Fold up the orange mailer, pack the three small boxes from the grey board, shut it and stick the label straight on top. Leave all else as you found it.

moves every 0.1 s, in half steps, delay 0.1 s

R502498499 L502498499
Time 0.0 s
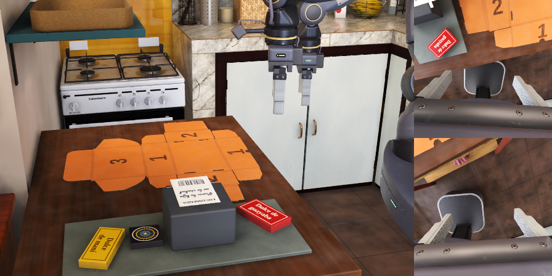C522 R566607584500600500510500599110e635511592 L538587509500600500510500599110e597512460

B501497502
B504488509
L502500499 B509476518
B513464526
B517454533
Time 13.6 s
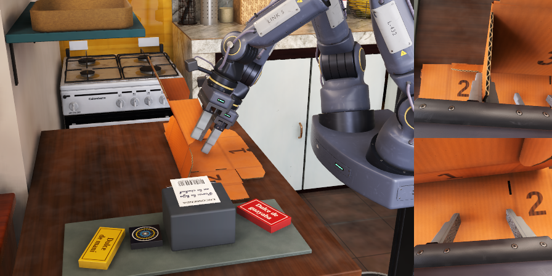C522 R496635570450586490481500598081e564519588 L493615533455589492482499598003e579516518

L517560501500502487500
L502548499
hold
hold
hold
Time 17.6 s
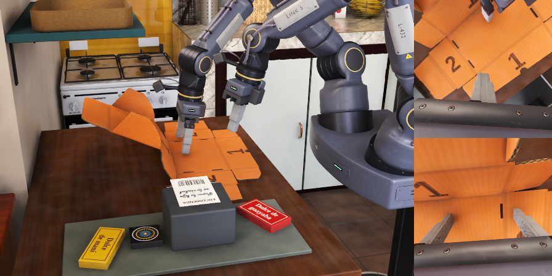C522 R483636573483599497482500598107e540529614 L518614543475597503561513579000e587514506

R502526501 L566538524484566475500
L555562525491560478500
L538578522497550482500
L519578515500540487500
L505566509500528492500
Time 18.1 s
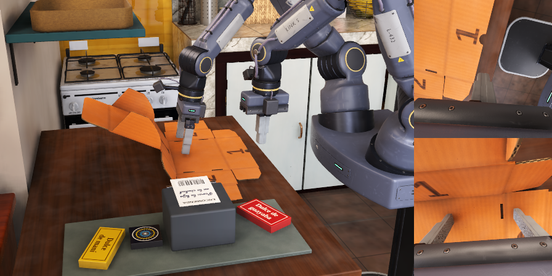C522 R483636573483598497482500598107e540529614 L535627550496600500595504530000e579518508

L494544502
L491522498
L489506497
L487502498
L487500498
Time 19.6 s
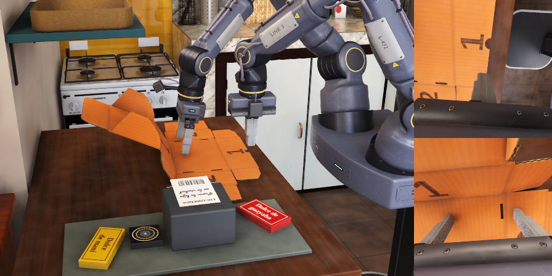C522 R483636573483598497483500598107e540530614 L527625549499600500598501518000e574521506

L441486490496500528500
L438498489496500528500
L443514490496498528500
L445526491494498529500
L456536492496500522500
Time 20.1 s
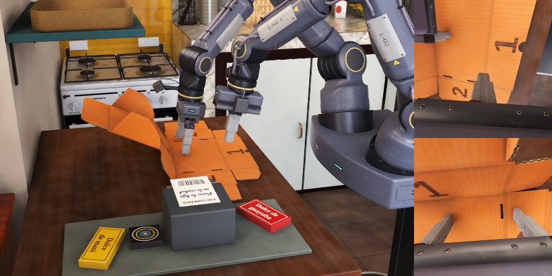C522 R483636573483598497483500598107e540530614 L512623547476597496595524518000e575520509

L467540493497502511500
L482530495499500504500
hold
hold
hold
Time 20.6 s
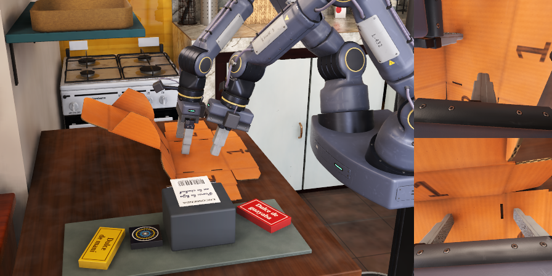C522 R483636573483599497483500598107e540530614 L504631545466594494592534517000e570523514

R502528501 L539494505502502485500
L583490511505502467500
R502530501 L613488517507502454500
R502532501 L622494518509504452500
L605516517506502465500
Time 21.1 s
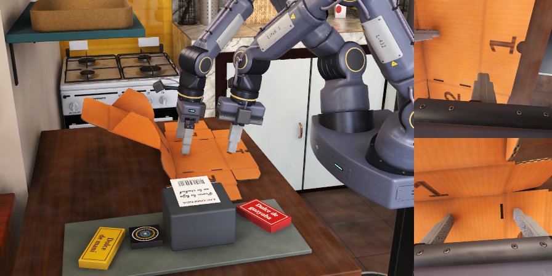C522 R483636573483598497483500598107e540530614 L518629547484599497597516517000e572522509

L570540511
L533544507501500496500
L506534500
L491518498
L487508498
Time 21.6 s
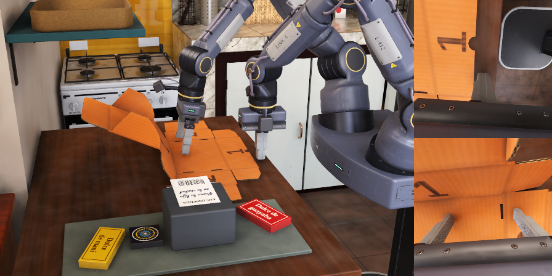C522 R483636573483598497483500598107e540530614 L534637550500600500599500516000e571523508

L485502498
L487500498
L489492497
L489480497
L487472498
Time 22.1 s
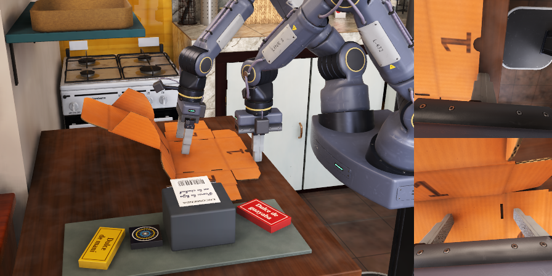C522 R483636573483598497483500599107e540530614 L532637550501600500599499516000e569524508

L485468498
L481464499
L475462499
L468460497500500506500
L455462497499500511500
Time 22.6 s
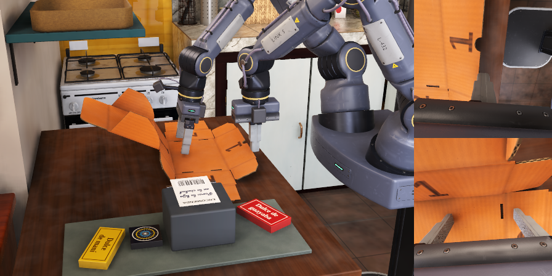C522 R483636573482598497483500599107e540530614 L530629549501600500599499516000e572522506

L442468494499500519500
L431480493498502528500
L424494491497500532500
L430508489496500530500
L436520490494500531500
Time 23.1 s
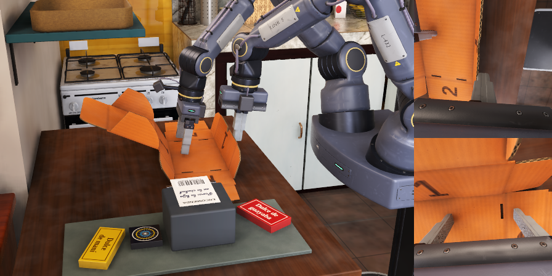C522 R483636573482598497484500599107e540530614 L517622547485599498598515516000e575520507

L445532491496500528500
L457540494497500520500
L467542495
L482530497499500502500
hold
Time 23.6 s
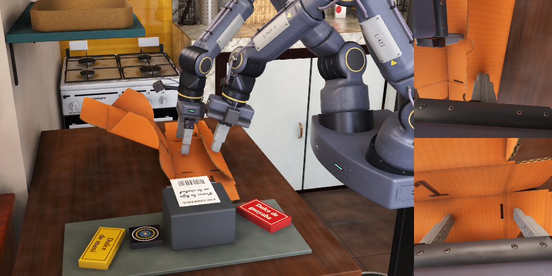C522 R483636573483598497484500599107e540530614 L504629545466594495593534515000e571522513

hold
hold
hold
hold
hold
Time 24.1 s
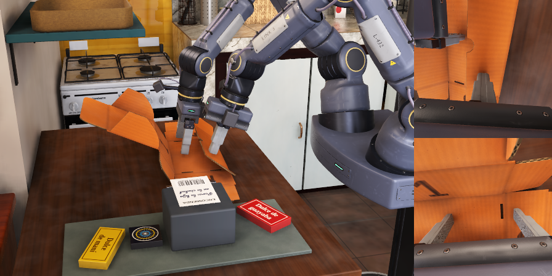C522 R483636573482598497484500599107e540530614 L503630545465594494592535515000e570523513

hold
hold
hold
L504506499
L519486501502502491500
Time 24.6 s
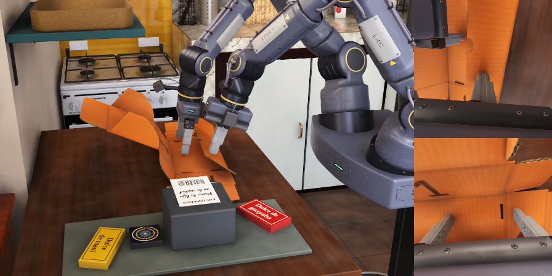C522 R483636573482598497484500599107e540530614 L503630545465594494592535515000e570523513

L544466500503502480500
L581470484505500461500
L606488463509500447500
L593522433519502457500
L562546413525502478500
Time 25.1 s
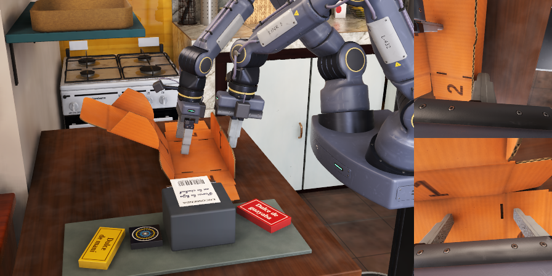C522 R483636573483598497484500599107e540530614 L518625542488599498598512515000e575521504

R504534501 L524546418521502492500
L491530440514500498500
L461514461
L444504473
L438498487500500500500
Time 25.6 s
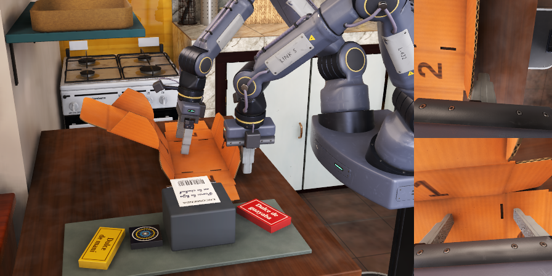C522 R483636573483598497484500599107e540530614 L522633524498599514599500515000e576526488

L437498500
L435496513
L440496524
L454494541
L468494553
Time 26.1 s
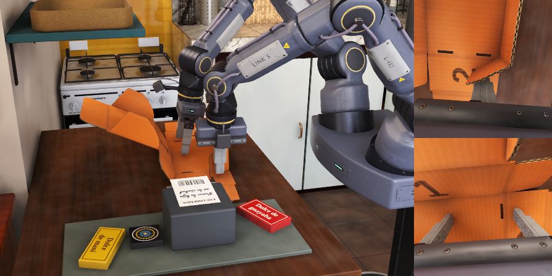C522 R483636573483598497484500599107e540530614 L506633525498599514599500515000e567532490

L483496561
L499500561
L514502556
L524504547
L529504533
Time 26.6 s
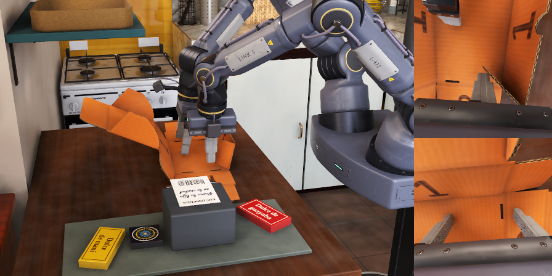C522 R483636573483598497484500599107e540530614 L503632539498599513599500515000e562534498

L528502523
L518502511
hold
L501500502
hold
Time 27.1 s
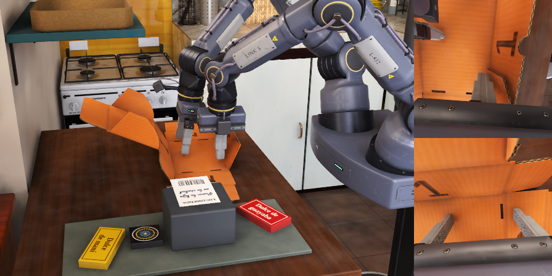C522 R483636573483598497484500599107e540530614 L508633545498599513599500515000e563531500

L497500497
L480498475
L466496448
L476498413
L491502392500496500500
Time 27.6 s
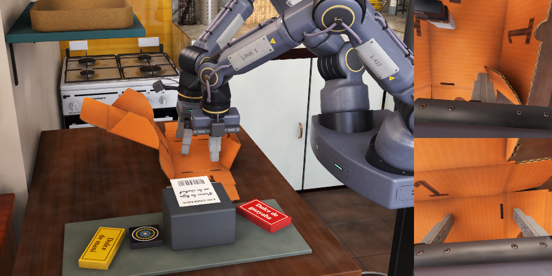C522 R483636573483598497484500599107e540530614 L504632538498599514599500515000e563533498

L492500411501472496500
L484498446502446491500
L476498461500428487500
L472498460499422488500
L467496458499420488500
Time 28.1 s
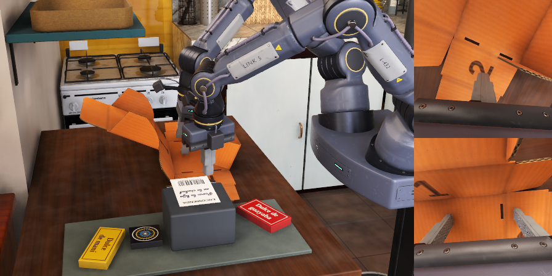C522 R483636573483598497484500599107e540530614 L500632519499599514585493553000e565534491

L463496459500420487500
L455498461500420487500
L447502461500422487500
L424504462500426487500
L404506464501432489500
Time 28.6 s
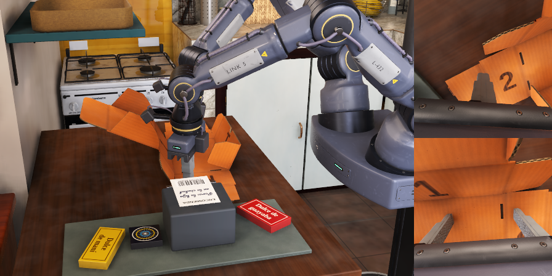C522 R483636573483598497484500599107e540530614 L488632508501599514527487595000e559538495

L399508488510440491500
L414508519521454494500
L449506559535472498500
L484500586541490505500
L522496568529498506500
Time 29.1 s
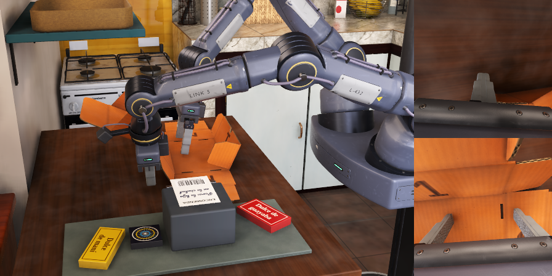C522 R483636573483598497484500599107e540530614 L468634513500595532485468594000e545561499

L549496533512500505500
L564496512
L567496507499500502500
L562498507491496511500
L557498510484490523500
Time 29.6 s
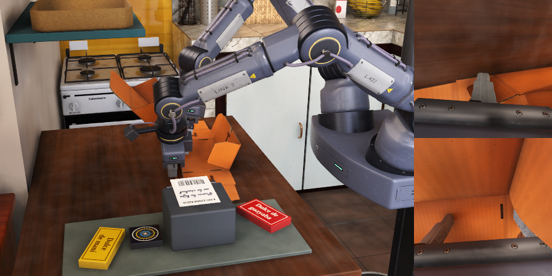C522 R483636573483598497484500599107e540530614 L481633521495592540486460591000e553547493

L552496520482488532500
L544494531481488535500
L526492545483488534500
L506492557486490531500
L488498560491494519500
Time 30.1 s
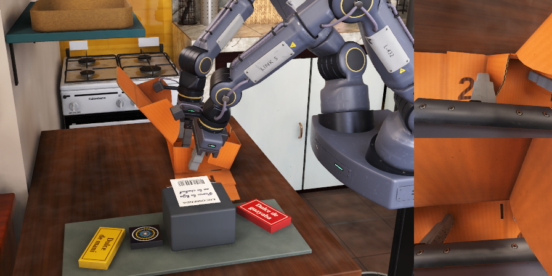C522 R483636573483598497483500599107e540530614 L491632528465591523486470594000e568528498

L475502557
L463504544
L459504531
L459504518
L466502512
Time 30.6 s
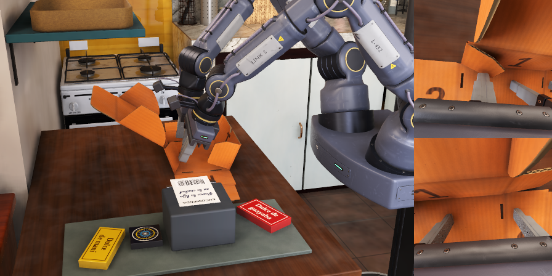C522 R483636573483598497483500599107e540530614 L484632540459589520485473595000e564528511

L478502504
hold
L498500501
hold
hold
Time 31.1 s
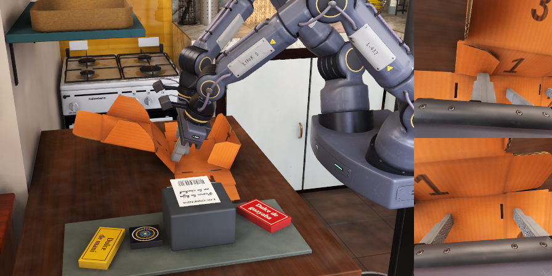C522 R483636573483598497483500599107e540530614 L480632541459589520486472595000e561530512

hold
L519474492498508501500
L537444485494520500540
L549426481489532497540
L549424481486544494540
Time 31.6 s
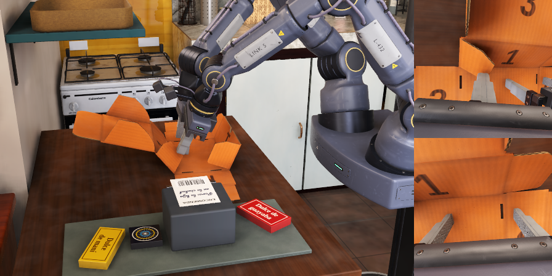C522 R483636573483598497483500599107e540530614 L485625539461590521495475597000e566527509

L541438482481558493540
L530452483477570492540
L519476488477574492540
R503530503502498499460 L510490491477576492540
R503512512502498499460 L507502489476576490540
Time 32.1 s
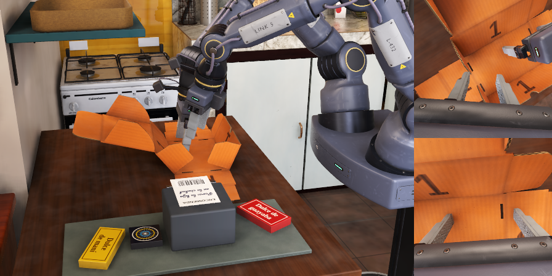C522 R483636573483598497483500599107e540530614 L494612535479596521548492587054e573523501

R504494522502498499460 L505506488476574490540
R506486536 L505506488477574492531
R510484541 L507504489476576495500
R512490540500500500460 L507504488477572494500
R510496541500500500460 L505506490479562494500
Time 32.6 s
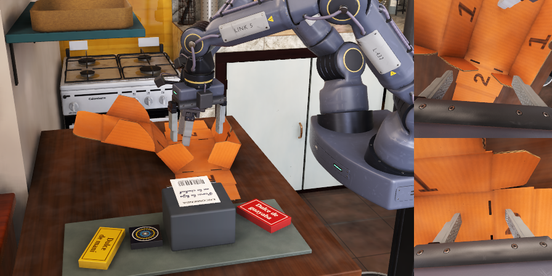C522 R484634580483599497482500598070e542527618 L494613532497600507593500537106e566528501

R507498539500500500460 L502512493487538498500
R505496544498500499460 L502518499496514499500
R500488556485498490460 L502518499
R492484571468498478460 L502514499500498500488
R464482577460500472465 L509508502
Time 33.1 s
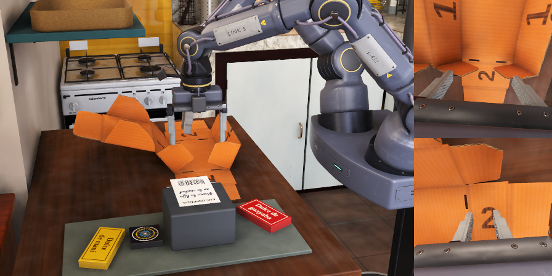C522 R484632592488599490482508598028e545526628 L495617531500600500599500515106e563531503

R434484567460500472500 L513508502500500500469
R406494540468498478500 L515510500
R400504507479498485500 L510512499501500498460
R422508461487498491500 L508514498501500498473
R456504423493500496500 L506516498
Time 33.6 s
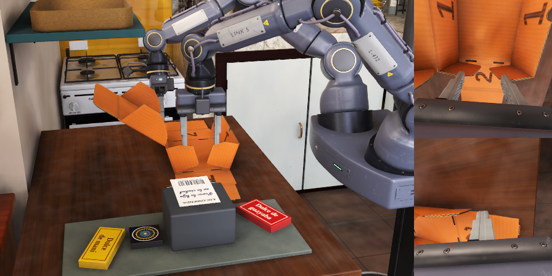C522 R464630603508592463486538591000e532544643 L496618531500600500599500514057e564530502

R495500414498500499500 L506518498500498500500
R524500432 L506522498
R545500470 L506522498
R556498500501502502500
R558498512503504512500 L506522498
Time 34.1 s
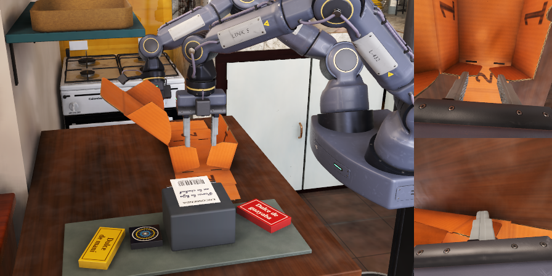C522 R467631588509592461486540591000e528547636 L496619531498600500599502515051e564530502

R559500508507508523500
R558500498507512531500
R552498487506514536500
R543498471507512539500
R533498455507510539500
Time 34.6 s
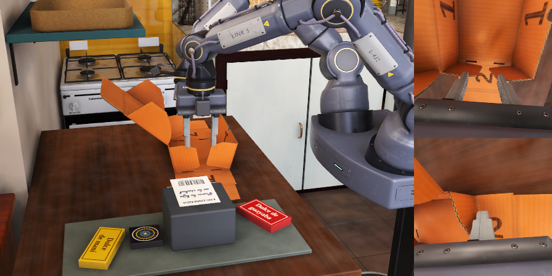C522 R481631588483592466486532594000e543530640 L496619531499600500599501515051e564530502

R517498443503506524500
R505498438499504511500
R487500443
R477498450501500502500
R472498462
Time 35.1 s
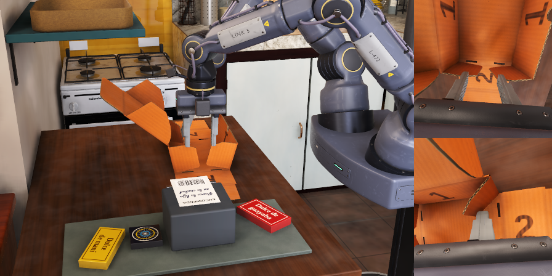C522 R482631574467589469486528595000e547523627 L496619531498600500599502515051e564530502

R476498476
R486500487
R494498493
hold
hold
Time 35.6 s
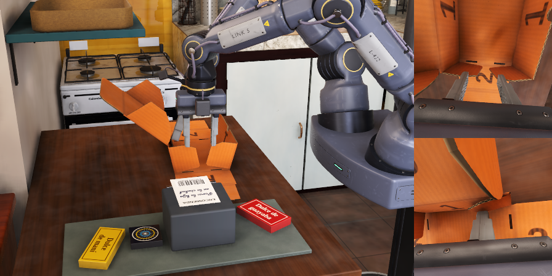C522 R478631569467589469486527595000e544526622 L496619531498600500599502515051e564530502

hold
hold
R501500502
hold
R500500500
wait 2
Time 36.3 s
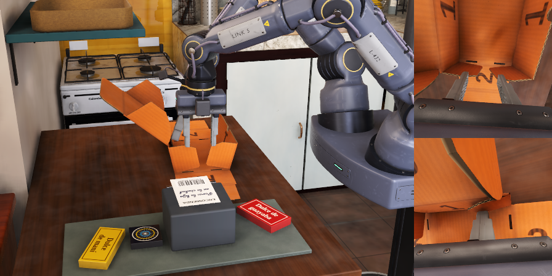C522 R478631569467589469486528595000e544526622 L496619531498600500599502515051e564530502

hold
R519500523
R534500551499500498500
R527500584499496488500
R509500602498490478500
R505498588503472480500
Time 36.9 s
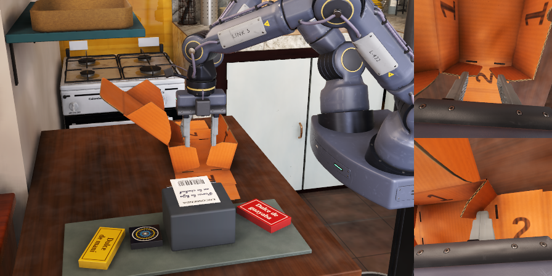C522 R482631579470590469486528595000e547525631 L496619531498600500599502515051e564530502

R511496557508452491500
R517494537513436500500
R521494536514428506500e501516539
R526494538514424511500
R528496540514424511500
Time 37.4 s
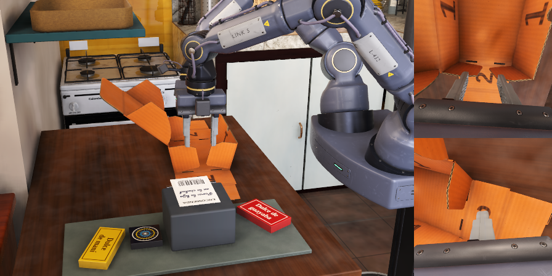C522 R485630595490594468447523582000e546530647 L496619531498600500599502515051e564530502

R534496536514424511500
R537496535515424510500
R556500536515426510500
R575502536514428511500
R591504534512432511500
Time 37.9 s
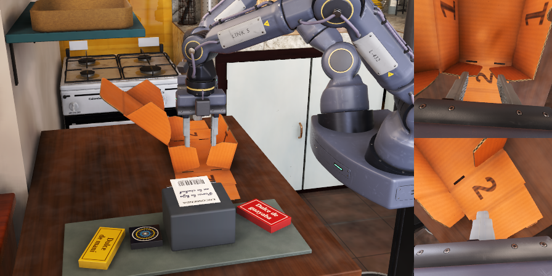C522 R495630606501597477405508530000e551529653 L496619531498600500599502515051e564530502

R596506522511438509500
R577506477508458506500
R544502437504480501500
R509500431
R481500451
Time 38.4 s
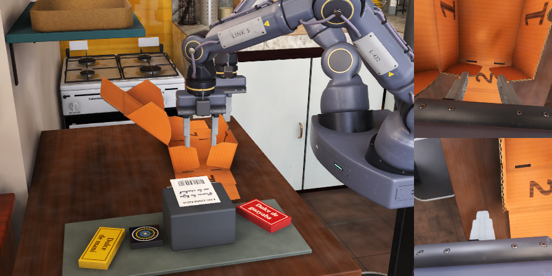C522 R515631605502599486401500485000e559523653 L496619531498600500599502515051e564530502

R457500475
R445500491
R443500490501500502500
R444498479
R449498467
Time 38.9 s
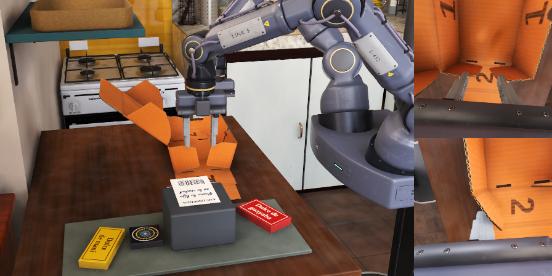C522 R504631598502599486401500485000e550528649 L496619531498600500599502515051e564530502

R455498459
R471500450
R485500442
R503498439
R518498442
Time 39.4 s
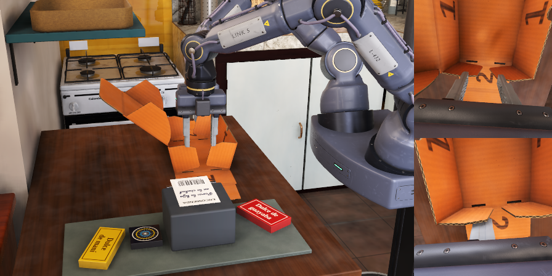C522 R494631586502599486401500485000e540533642 L496619531498600500599502515051e564530502

R529498450
R535500463
R538500474e503494495
R535500483
R521498492
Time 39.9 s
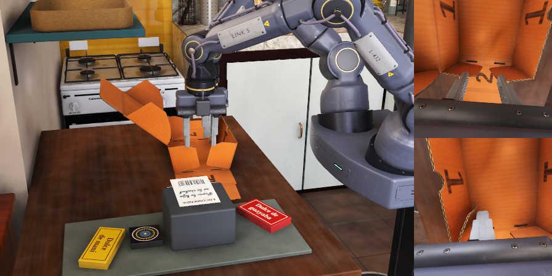C522 R501631575502599487401500485000e540532637 L496619531498600500599502515051e564530502

hold
hold
hold
R476500518
R453500539500498500500
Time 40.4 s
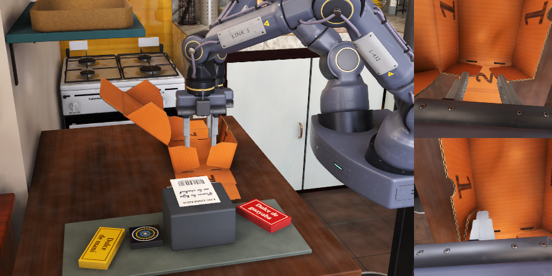C522 R503631574502599486401500485000e540532637 L496619531498600500599502515051e564530502

R453500574
R466498598500504500500
R476494588500526506500
R481492568500550513500
R482488553501566516500
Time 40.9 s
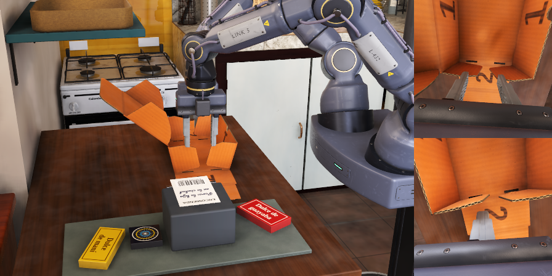C522 R493631594497599486400497497000e543532646 L496619531498600500599502515051e564530502

R482488551501572518500
R478492554501576518500
R477496557497576520500
R475500555487574519500
R474504552476572518500
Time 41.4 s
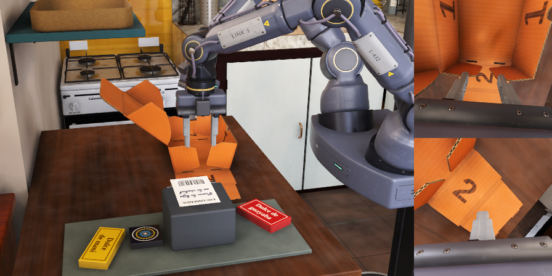C522 R487629608474596494421483559000e553523644 L496619531498600500599502515051e564530502

R470512555470570519500
R468514553468568520500
R468514553470564517500
R472514548473558516500
R483520528484536511500
